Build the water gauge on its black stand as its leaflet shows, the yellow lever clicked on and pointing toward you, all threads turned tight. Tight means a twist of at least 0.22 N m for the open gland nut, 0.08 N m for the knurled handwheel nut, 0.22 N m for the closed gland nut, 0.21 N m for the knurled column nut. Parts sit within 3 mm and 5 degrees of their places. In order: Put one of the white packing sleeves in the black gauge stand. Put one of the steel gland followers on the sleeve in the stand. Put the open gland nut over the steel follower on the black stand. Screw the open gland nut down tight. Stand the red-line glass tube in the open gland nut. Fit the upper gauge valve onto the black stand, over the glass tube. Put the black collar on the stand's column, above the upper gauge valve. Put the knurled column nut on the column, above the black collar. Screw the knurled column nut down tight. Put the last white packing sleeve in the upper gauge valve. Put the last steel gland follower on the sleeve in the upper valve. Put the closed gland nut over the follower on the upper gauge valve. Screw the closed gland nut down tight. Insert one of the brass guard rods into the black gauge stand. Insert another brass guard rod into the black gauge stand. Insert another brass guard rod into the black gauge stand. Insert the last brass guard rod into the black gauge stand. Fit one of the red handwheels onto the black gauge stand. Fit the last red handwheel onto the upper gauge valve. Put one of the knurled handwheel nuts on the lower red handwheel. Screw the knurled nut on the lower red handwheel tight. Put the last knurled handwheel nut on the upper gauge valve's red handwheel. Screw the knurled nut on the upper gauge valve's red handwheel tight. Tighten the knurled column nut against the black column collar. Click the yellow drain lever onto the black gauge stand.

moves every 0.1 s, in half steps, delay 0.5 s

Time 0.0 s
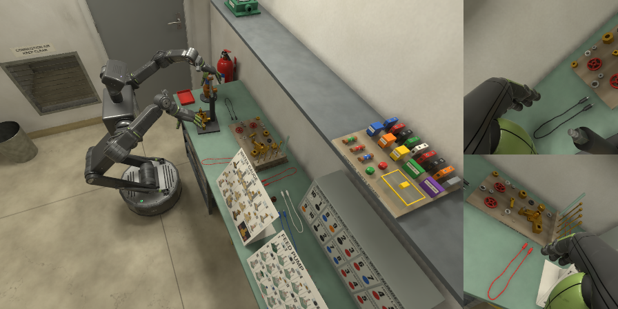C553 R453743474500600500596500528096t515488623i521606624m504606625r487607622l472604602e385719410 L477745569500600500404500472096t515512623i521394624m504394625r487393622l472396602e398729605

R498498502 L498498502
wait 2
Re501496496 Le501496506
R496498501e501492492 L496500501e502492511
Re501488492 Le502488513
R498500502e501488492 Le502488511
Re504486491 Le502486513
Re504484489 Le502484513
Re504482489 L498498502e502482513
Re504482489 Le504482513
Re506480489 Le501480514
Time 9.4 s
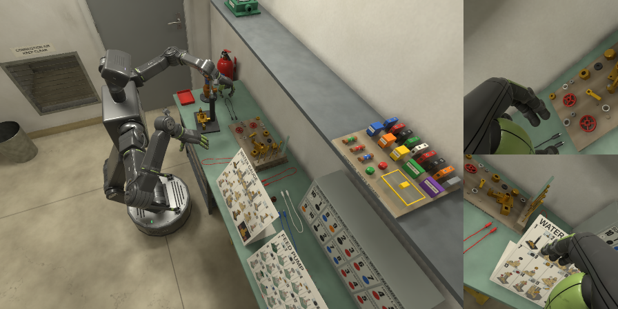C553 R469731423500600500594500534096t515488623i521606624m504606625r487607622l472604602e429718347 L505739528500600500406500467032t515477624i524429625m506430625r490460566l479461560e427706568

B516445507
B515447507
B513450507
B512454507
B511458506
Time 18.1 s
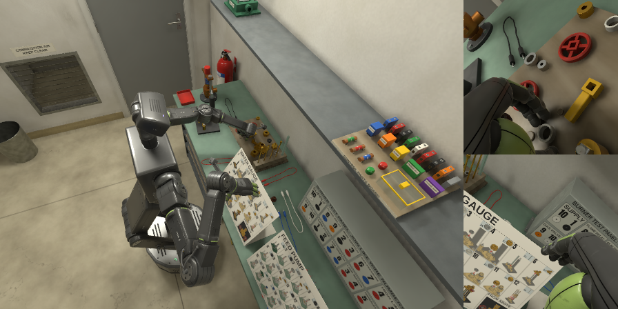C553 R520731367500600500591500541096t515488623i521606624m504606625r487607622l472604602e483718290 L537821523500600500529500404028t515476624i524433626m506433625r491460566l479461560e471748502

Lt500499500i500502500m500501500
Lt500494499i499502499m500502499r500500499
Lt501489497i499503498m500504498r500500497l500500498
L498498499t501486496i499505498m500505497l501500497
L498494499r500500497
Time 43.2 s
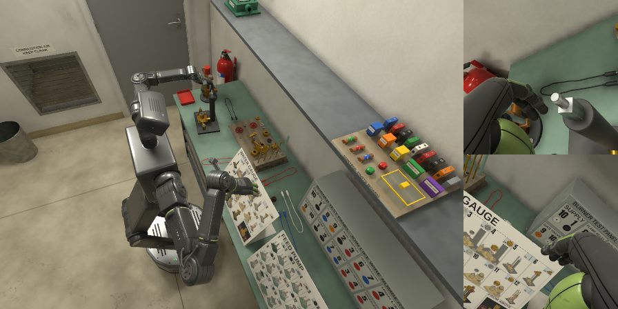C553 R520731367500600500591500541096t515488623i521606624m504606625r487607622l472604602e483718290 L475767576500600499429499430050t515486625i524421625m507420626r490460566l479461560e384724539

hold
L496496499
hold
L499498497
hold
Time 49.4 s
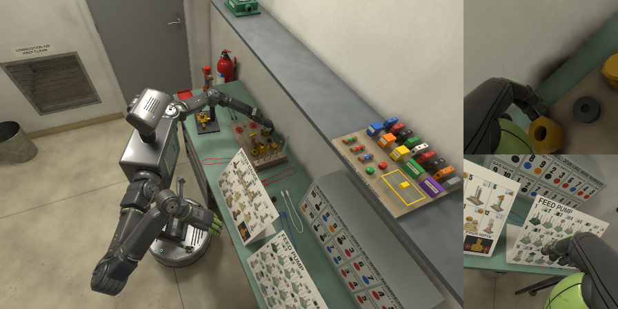C553 R485731334500600500600500493096t515488623i521606624m504606625r487607622l472604602e416718284 L575820533500600500404500472042t515482625i524425625m507425625r490460566l479461560e482741530

Lt501487497i499504499m499505498r500500497l500500498
Lt502480496i499506498m499508497
Li499508498l500500497
L498492498i499509498m500509497r500500497l501500497
L498484498
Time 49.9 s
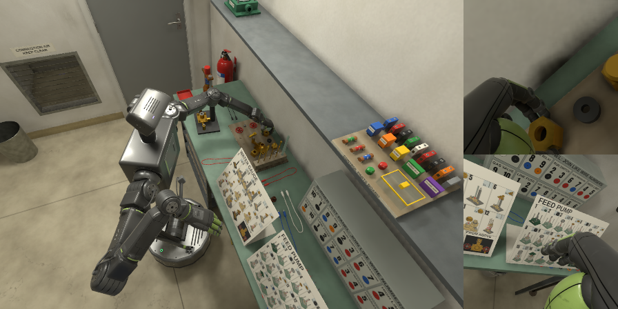C553 R485731334500600500600500493096t515488623i521606624m504606625r487607622l472604602e416718284 L575820533500600500404500472036t515480625i524430626m507429626r490460566l479461560e482741530

L498474500r499500497l501499498
L498466500r499500497l500500498
L500458498
L498456498t501482496r500499497l500500498
L498470500
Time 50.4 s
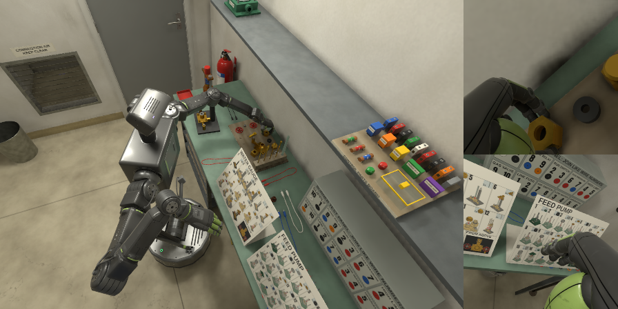C553 R485731334500600500600500493096t515488623i521606624m504606625r487607622l472604602e416718284 L575820533500600500404500472033t515478624i524430625m506429625r491460562l479461556e481740530

L498488500
Lr500499498l500499498
hold
L497494496
L495484483500492500500r500498499l500499499
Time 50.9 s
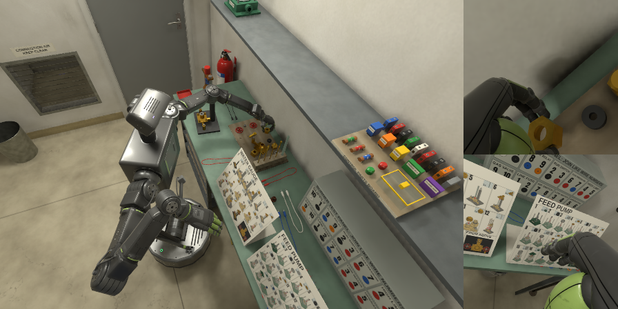C553 R485731334500600500600500493096t515488623i521606624m504606625r487607622l472604602e416718284 L575810533500600500404500472033t515478624i524430625m506430625r490459558l479460553e479736533

L491470465500484500500
L488454447500476500500
L486444435500468500500
L485440432500464500500
L487440429500464500500
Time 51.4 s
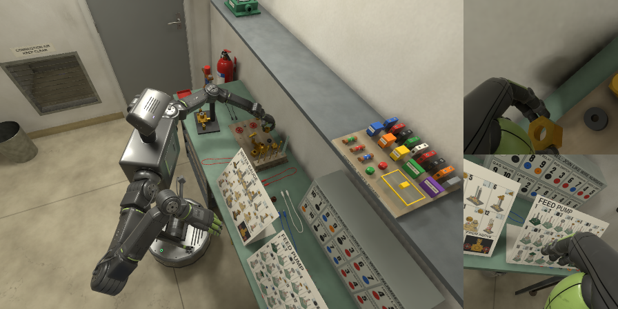C553 R485731334500600500600500493096t515488623i521606624m504606625r487607622l472604602e416718284 L575809532500600500405500470033t515478624i524430625m506429625r490458556l478459551e479735533

L487440429500466500500
L487440429500466502500
L485438430500466502500
L484440428498466502500
L485440430498466500500e540470454
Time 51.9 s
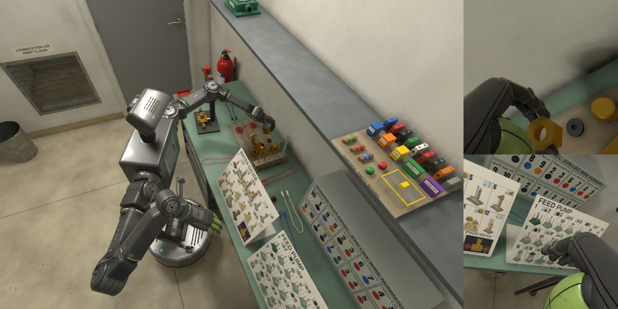C553 R485731334500600500600500493096t515488623i521606624m504606625r487607622l472604602e416718284 L572795515501600500417500444033t515478624i524430625m506429625r490457556l478458550e481730532

L487440429500464500500
L485440430500466502500
L485440430500466502500
L485440432500466500500
L486444434498466500500e530458433
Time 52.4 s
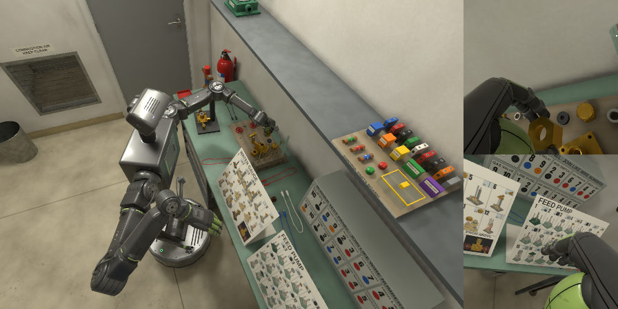C553 R485731334500600500600500493096t515488623i521606624m504606625r487607622l472604602e416718284 L568779496501600500439500420033t515478624i524430625m506429625r490457556l478458550e490723523

L488456447498474502500e522454441
L492466467500482500500e512462457
L495482485t500483496m500508498
hold
hold
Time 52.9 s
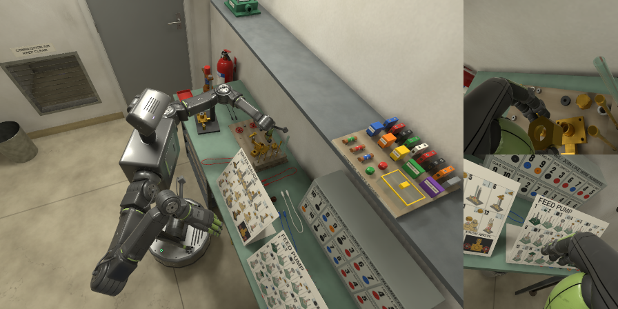C553 R485731333500600500600500493096t515488623i521606624m504606625r487607622l472604602e416718284 L564764477500600500469500405033t515478624i524430625m506429625r490457556l478458550e500715506

hold
hold
hold
L496498503
hold
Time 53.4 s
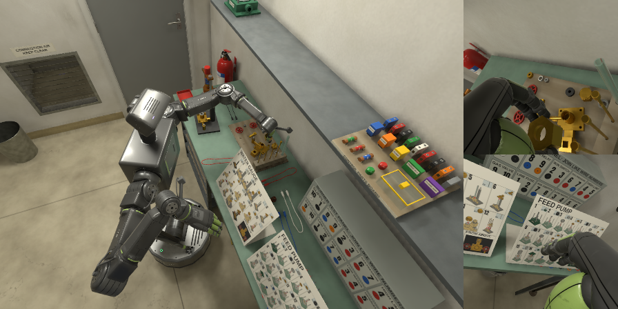C553 R485731333500600500600500493096t515488623i521606624m504606625r487607622l472604602e416718284 L563760472500600500476500403033t514477624i524430625m507429625r490457556l478458550e502710501

L497496505
hold
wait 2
B499500504
Lt502483496m499509497 B495500516
B489500532
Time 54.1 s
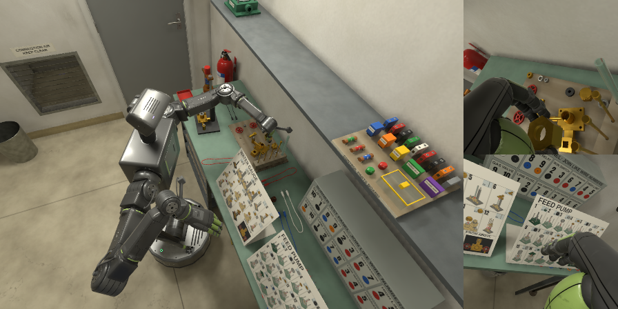C553 R485731333500600500600500493096t515488623i521606624m504606625r487607622l472604602e416718284 L563759473500600500476500403033t514477624i524430625m507429625r490457556l478458550e501710501

B483500547
B480499558
L492496503 B477499565
B477499566
B478499563
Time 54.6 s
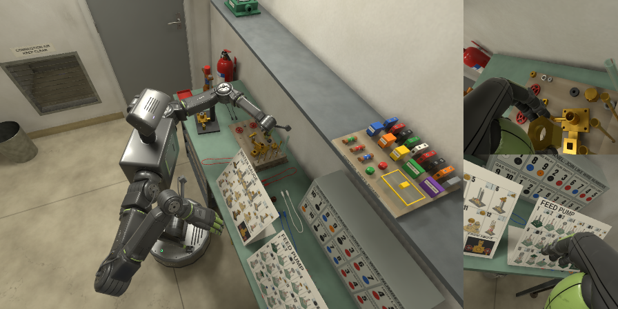C553 R488732337500600500600500497096t515488623i521606624m504606625r487607622l472604602e420718284 L559760480500600500481500402033t514477624i524430625m506429625r490457556l478458550e495710505

B482499555
B486499543
B491500528
B496500513
B497501510
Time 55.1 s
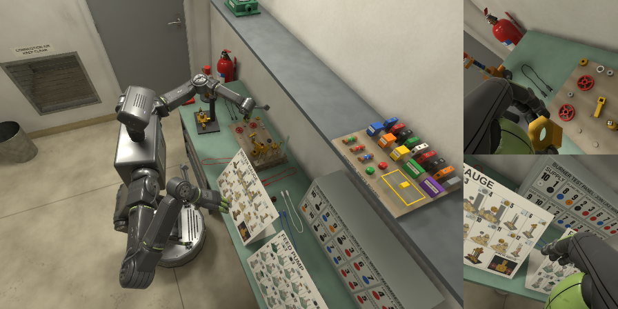C553 R491731356500600500598500521096t515488623i521606624m504606625r487607622l472604602e439718289 L527759512500600500505500400033t514477624i524430625m506429625r490457556l478458550e460710522

B493503522
L495496503500498500500 B487505540
B482507554
B479508563
B477508567
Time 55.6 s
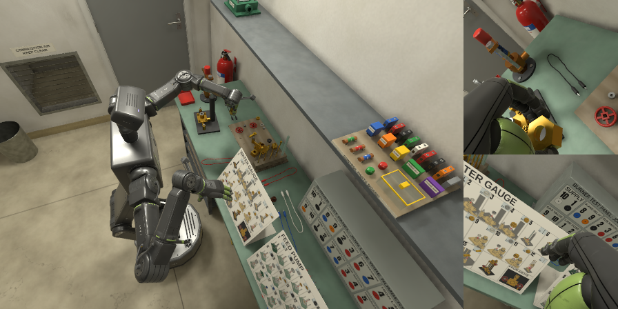C553 R493731364500600500595500531096t515488623i521606624m504606625r487607622l472604602e448717292 L513760523500600500514500401033t514478624i524430625m506429625r490457556l478458550e445710526

B478507565
B481506559
B485505548
B489504534
B494502518
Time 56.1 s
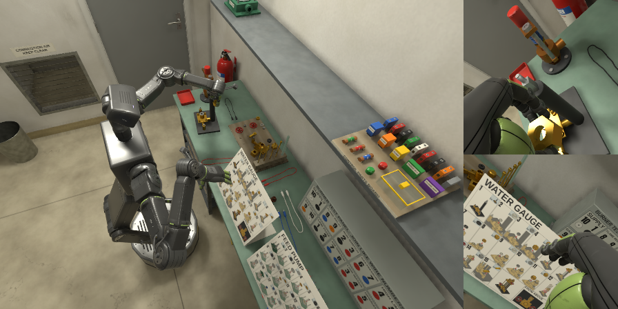C553 R490731385501600500587500550096t515488623i521606624m504606625r487607622l472604602e462718305 L478759545500600500535500406033t514477624i524430625m506429625r490457556l478458550e411710534

hold
hold
hold
hold
L494496498
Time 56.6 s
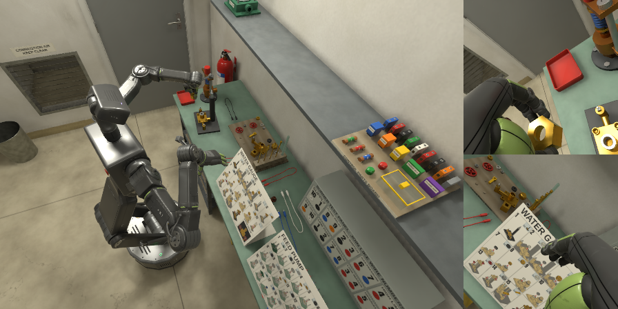C553 R487731401500600500578500563096t515488623i521606624m504606625r487607622l472604602e470717317 L449759556500600500550500413033t514477624i524430625m506429625r490457556l478458550e385710534

hold
hold
hold
hold
L508518498500502500500e510502495
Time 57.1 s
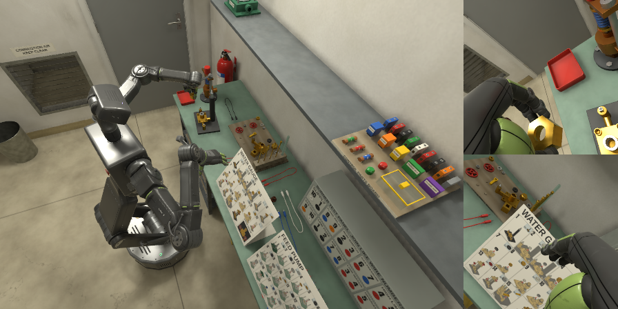C553 R487731400500600500578500563096t515488623i521606624m504606625r487607622l472604602e471718317 L450760555500600500549500413033t514477624i524430625m506429625r490457556l478458550e385710534

L517542496500504500500e520504491
L511564498e517522496
L502578501e511536502
L504584505e515540498
L513580509
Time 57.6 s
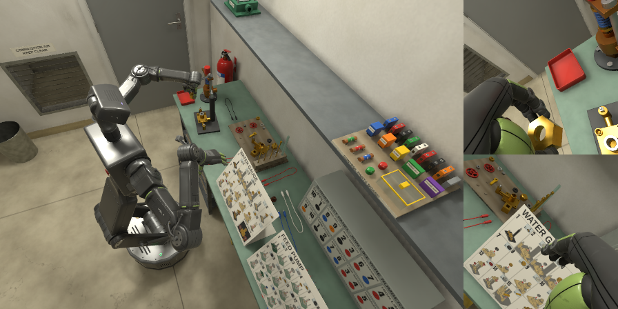C553 R487731400500600500578500563096t515488623i521606624m504606625r487607622l472604602e471718317 L450761555500600500549500413033t514477624i524430625m506429625r490457556l478458550e386710534

L527574513
L539564518
L535548515
L524532511
L510514506
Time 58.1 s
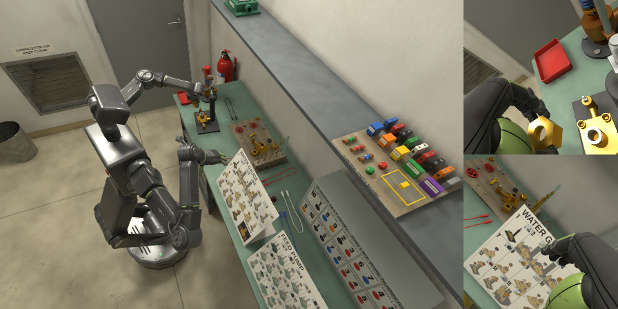C553 R487731400500600500578500563096t515488623i521606624m504606625r487607622l472604602e470718317 L454782556500600500548500412033t514478624i524430625m506429625r490457556l478458550e391719533

hold
hold
hold
L494504501
L493510503
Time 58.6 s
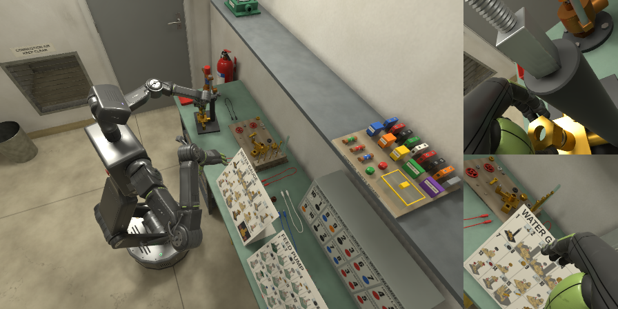C553 R487731400500600500578500563096t515488623i521606624m504606625r487607622l472604602e470718317 L462795559500600500548500412033t514478624i524430625m506429625r490457556l478458550e400727527

L492512502
L492508502
L493504500
hold
hold
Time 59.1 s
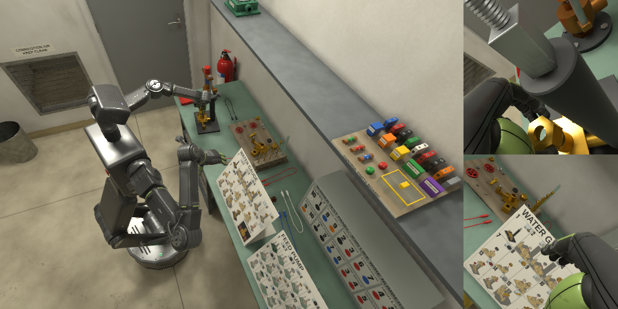C553 R487731400500600500578500563096t515488623i521606624m504606625r487607622l472604602e470718317 L462796560500600500548500412033t514477624i524430625m506429625r490457556l478458550e400728527

hold
L497502501
L497506501
L497508501
L498506499
L497504498
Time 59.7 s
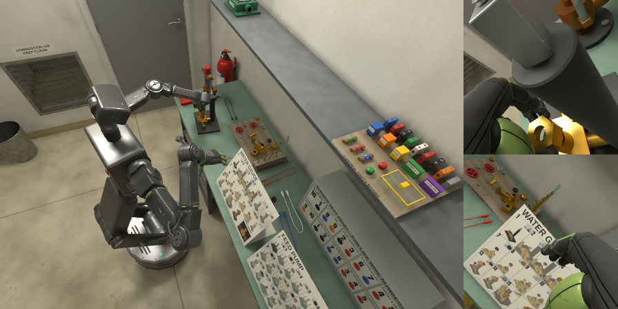C553 R487731400500600500578500563096t515488623i521606624m504606625r487607622l472604602e470718317 L461798560500600500548500412033t514477624i524430625m506429625r490457556l478458550e399729527

hold
hold
hold
L497502501
L497506501
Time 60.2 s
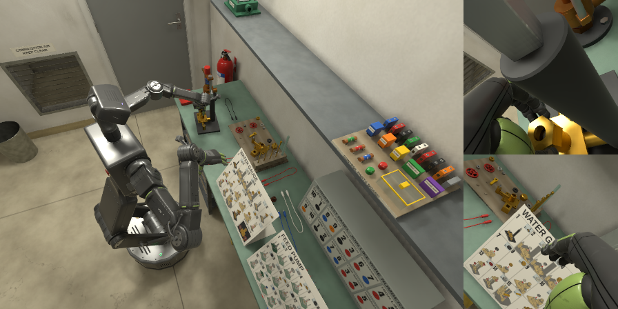C553 R487731400500600500578500563096t515488623i521606624m504606625r487607622l472604602e470718317 L461800560500600500548500412033t514477624i524430625m506429625r490457556l478458550e400730527

L497508501
L497506501
hold
hold
L497500501500542500500
L497500501500582500500
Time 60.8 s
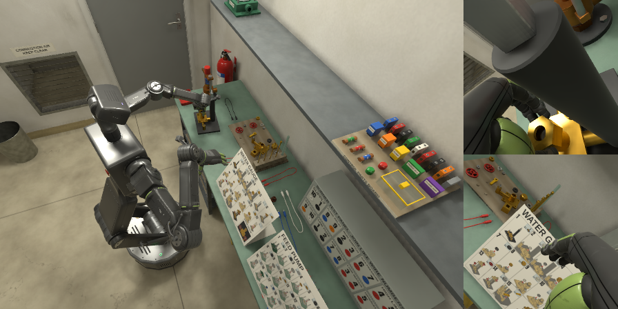C553 R487731400500600500578500563096t515488623i521606624m504606625r487607622l472604602e470718317 L461802560500600500548500412033t514478624i524430625m506429625r490457556l478458550e400731527

L497500501498596499500
L497500501498596499500
L496500500500598500500
L497500498500592500500
L497500501500556500500
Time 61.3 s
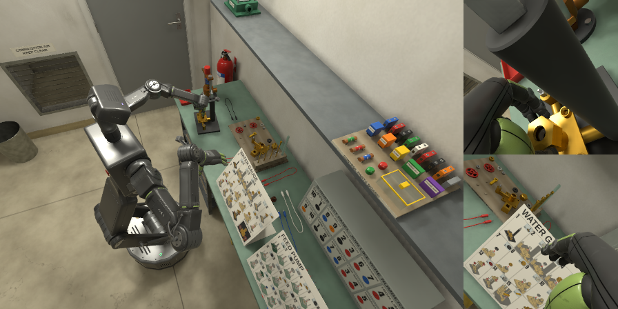C553 R487731400500600500578500563096t515488623i521606624m504606625r487607622l472604602e470717317 L461802560500600500520500402033t514478624i523430625m506430625r490457556l478458550e393728532

L497500501500520500500
hold
hold
Lt500487497i499507498m500505498
Lt500495500i500502500m500502500
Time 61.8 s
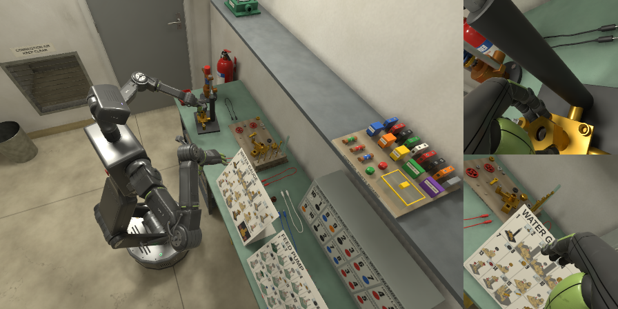C553 R487731400500600500578500563096t515488623i521606624m504606625r487607622l472604602e470718317 L461802560500600500445500417033t516478624i523430625m506430625r490457556l478458550e375725539

Lt500501500i500499500m500499500
Lt500503500i500497500m500497500
L496500500t500505500i500495500m500495500
Lt500505500i500493500m500493500r500502504l500502503
Lt500503500i500496500m500495500l500501503
Lm500498500r500502507l501502506
L498496499r500500504l501501503
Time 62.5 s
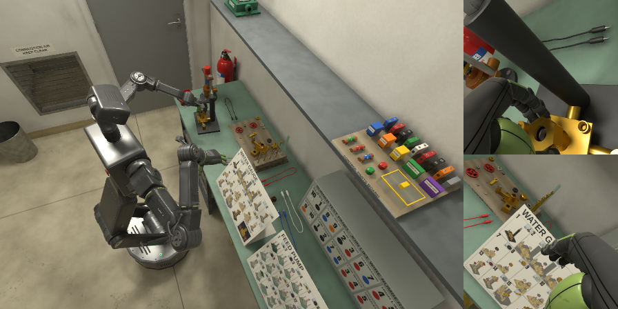C553 R487731400500600500578500563096t515488623i521606624m504606625r487607622l472604602e470718317 L461802560500600500444500417037t516480625i524428625m506429625r490457556l478458550e375725540

L498488499r500500503l500500502
L498480499r500500502l500500502
L498472499
L497466501r499500502
L497470501l500500502
